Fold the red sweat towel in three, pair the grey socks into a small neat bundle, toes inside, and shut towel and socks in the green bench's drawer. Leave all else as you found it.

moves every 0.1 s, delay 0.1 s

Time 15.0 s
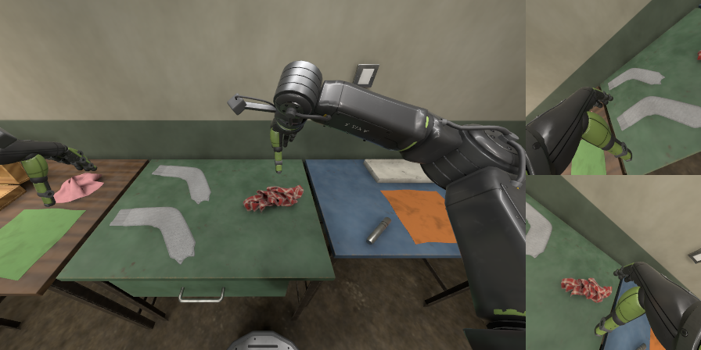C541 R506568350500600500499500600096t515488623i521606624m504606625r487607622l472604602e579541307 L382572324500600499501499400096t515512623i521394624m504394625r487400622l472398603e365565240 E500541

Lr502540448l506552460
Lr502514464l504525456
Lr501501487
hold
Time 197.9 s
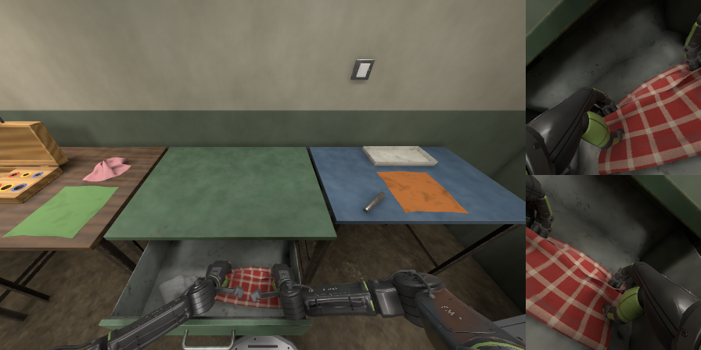C541 R509692312491600503499497600037t516523624i523573625m507577625r490541559l479540553e583613278 L461693312509600503500503400035t516477623i521427625m504428625r487430622l473428609e399620242 E500541

Rt499499500r500500502l500499502 Lt500502501
Rr500500503l500499503
R501502500t499497501i501501501m500501501l500500502 L499502499t500504501i500499500m500499501r500499500l500499500
R501502501t499487502i501512502m500511502r500500502l500500502 L499502500t499514502i500488502m500488502r500487502l499489500
R501502502t499473501i500523502m500524502r500499503l500500502 L499502502t499528501i500474501m500473502r500478502l499478498
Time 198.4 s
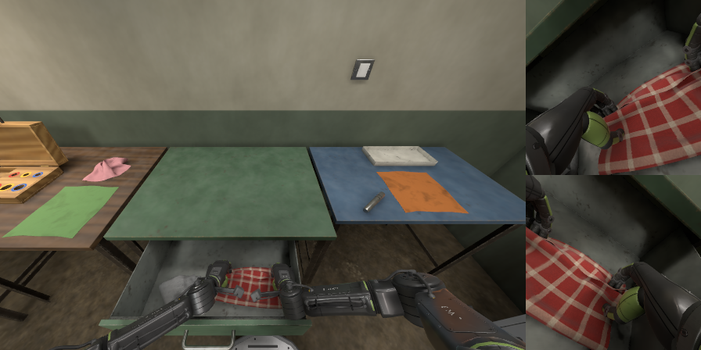C541 R508692312491600503499497600037t516522624i523572625m507576625r490541562l479540556e583613278 L461693313509600503500503400036t516478624i521427625m504428625r487431622l473430609e399620242 E500541

R501503502t500470499i500531498m500527500l500499503 L499502502t500529499i500472498m500474501r500472500l498470494
R501504501t500472496m500522498l500500502 L500504502t500527495i500483497m500475497r501480499l500478493
R502503502t499477494i500513497m499519497r500500501 L500503502t500519495i500492498m500488498r500483497l501489495
R502502503t499483494i500506498m499516497 L500501502500500500500t500513495m500495499
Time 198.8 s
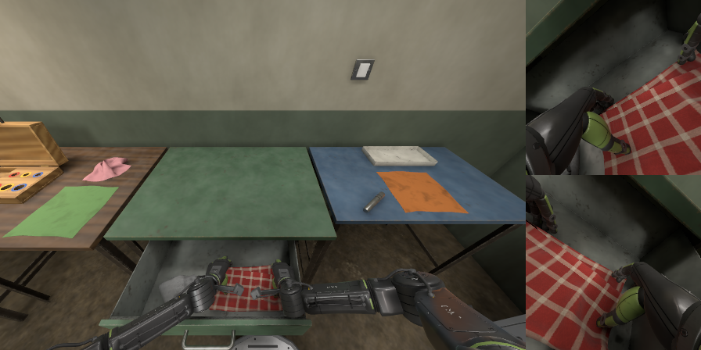C541 R508692313491600503498497600090t516495625i524603625m507598626r490540565l478539559e583612279 L461693314509600503500503400095t516507624i521397625m504398626r488402623l471399604e400620243 E500541

R501501504i500501499m499512497 L500500502t499507497l500497498
R500500503t500499500 L500500503500500500500t499502499m500501500r500499500
R500499502t500507503i500499500m500499500 L500499503t500494503
R500500503t500508503m500493502 L500499503t500493503
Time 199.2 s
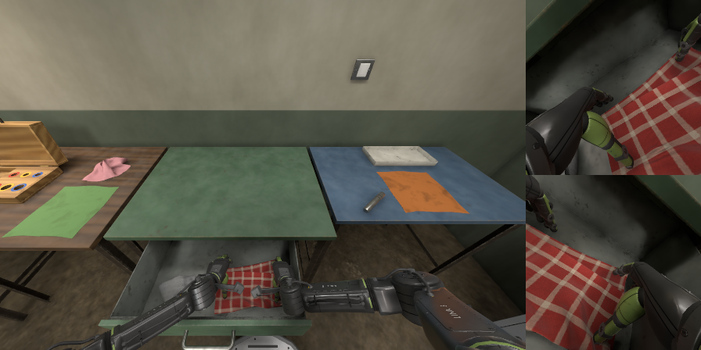C541 R509693314491600503499497600096t515479620i524606624m506615623r490540566l478539559e583612279 L461693315509600503501502400096t515520620i521395625m504393625r487393621l472398604e400621244 E500541

R500501503t500506502m500492502 L500500503t500493503
R500501503499500500500t500505502m500494502 L500501503500500500500t500495502
R501502502m500495502 L500502503t500494502
R501502502t501504502m500495502 L500501503
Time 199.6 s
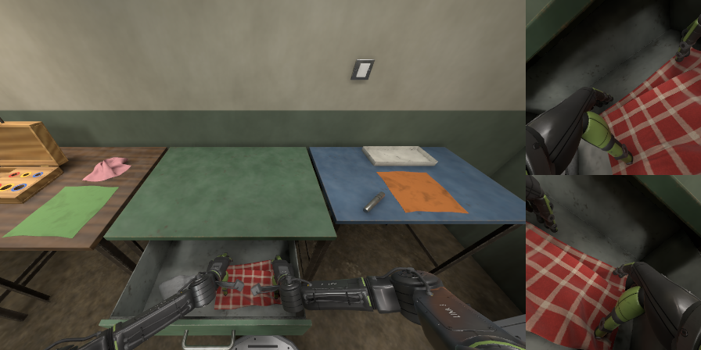C541 R508693316491600503499497600096t515486622i524606624m506609624r490540566l478539559e582612279 L461693316509600502501502400096t515516622i521395625m504394625r488393622l472399604e400621245 E500541

R501503502 L500501503t500494502
R501502503m501496501 L500502503t500494502
R501502503 L500502503500500500500
R501502503 L500501503t499493502
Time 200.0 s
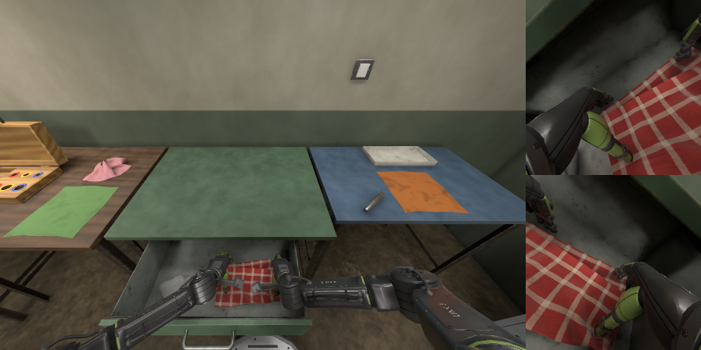C541 R509692317491600503499496600096t516488623i524606624m506606626r490540566l478539559e582612280 L461693318509600502501502400096t515514622i521395625m504394625r488393622l472399604e401621246 E500541

R501502502 L500501503
R501502503t499502500m499500500 L500502503
R501502503t499501500 L500502504
R501502502m499501500 L500501503
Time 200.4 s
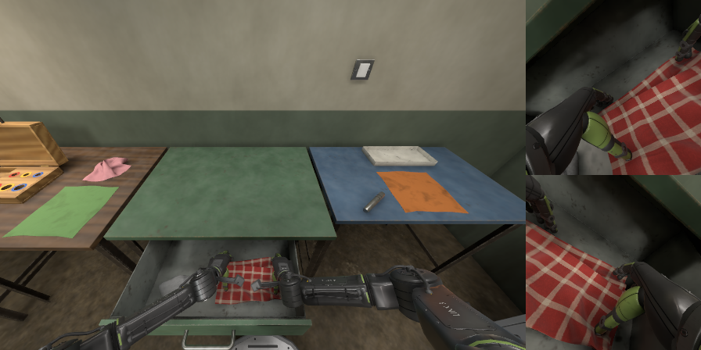C541 R509692319491600503499497600096t516489623i524606624m507604626r490540566l478539559e582612280 L461693319509600501501501400096t515512623i521395625m504394625r488393622l472399604e401621247 E500541

R501501501
Rm500501501
Rm500502501 Lt500496501
Rt500500499m500501500
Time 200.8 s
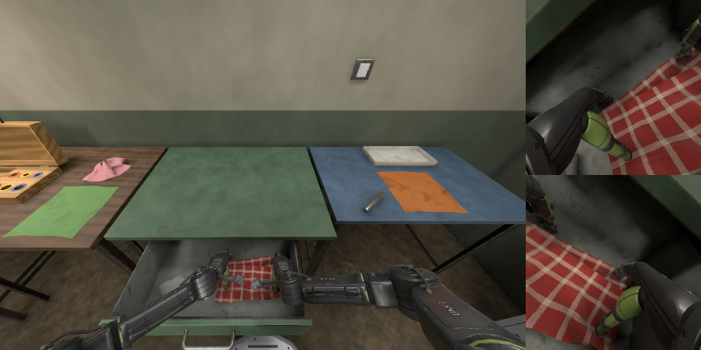C541 R508692319491600503498497600096t515489623i524606624m506605625r490540566l478539559e582611280 L461693320509600501501501400096t515511623i521395625m504394625r488393622l472398604e401621248 E500541

Rt500499500
Lt500497501
Rm499500500
hold
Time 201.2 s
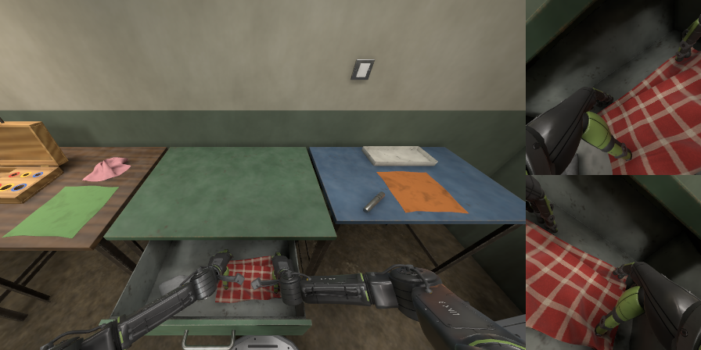C541 R508692319491600503498497600096t515488623i524606624m507607625r490540566l478539559e582611280 L461693320509600501501501400096t515511623i521395625m504394625r488393622l472398604e401621248 E500541

hold
R501494499t500509501i500490502m500492500
R500487499t500513501i500483501m500487500
R498482499t500514501i500485501m500488500 Lt500498500
R495481497i500488500m500488500
